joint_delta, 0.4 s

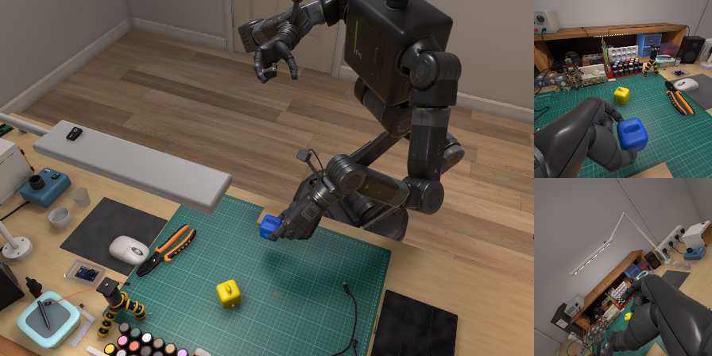R joints 77 14 -58 120 25 -67 129, 458 151 383, 13 97 -23, 99 -13 3, 40, tips 15 8 125, 15 83 125, 6 44 74, -10 40 66, -21 39 59. L joints 21 33 7 111 27 -78 61, 548 369 100, 40 -41 -82, -72 -69 0, 28, tips 15 -16 124, 15 -75 125, 6 -45 63, -10 -43 56, -22 -41 51. Torso joints 221. Camera 804 898 929, -27 -62 -74, -92 38 2

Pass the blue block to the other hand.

R536500420422612555355501t500500500i500501500m500500500r500501501l500500500 L431540544572662504397485t502482497i502517497m500500500r500500500l500500500
